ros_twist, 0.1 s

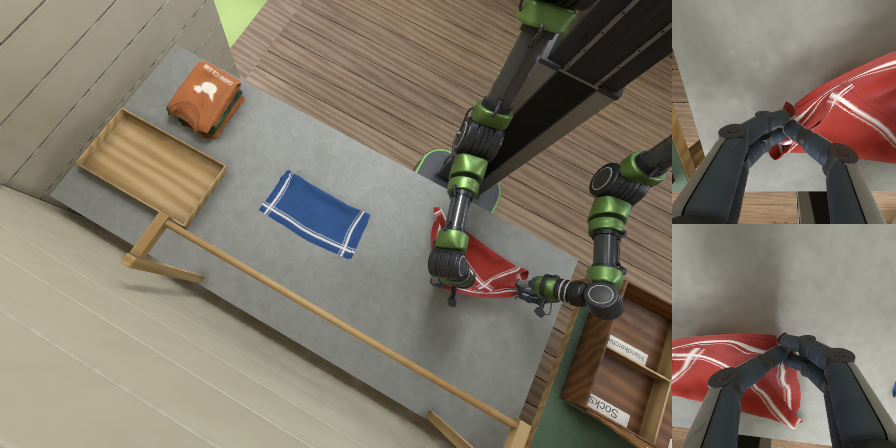R 607 -34 104, 6 0 -100, 31 -95 2, 0, tips 0 -5 141, 12 5 144, -12 6 144. L 509 204 105, 6 0 -100, -8 -100 0, 0, tips 0 8 145, 12 -3 146, -12 -3 146. Base. Camera 867 -321 1157, -23 -8 -97, -50 87 5

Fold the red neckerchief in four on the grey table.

right_twist: {linear: {x: 0.030, y: -0.048, z: 0.104}, angular: {x: 0.01, y: -0.12, z: -0.13}}
right_gripper: {position: 0.000}
right_thumb: {thumb_x: 0.000, thumb_y: 0.000, thumb_z: 0.000}
right_index: {index_x: 0.000, index_y: 0.000, index_z: 0.000}
right_middle: {middle_x: 0.000, middle_y: 0.000, middle_z: 0.000}
left_twist: {linear: {x: 0.060, y: -0.018, z: 0.096}, angular: {x: -0.03, y: -0.12, z: 0.06}}
left_gripper: {position: 0.000}
left_thumb: {thumb_x: 0.000, thumb_y: 0.000, thumb_z: 0.000}
left_index: {index_x: 0.000, index_y: 0.000, index_z: 0.000}
left_middle: {middle_x: 0.000, middle_y: 0.000, middle_z: 0.000}
cmd_vel: {linear: {x: 0.000, y: 0.000}, angular: {z: 0.00}}
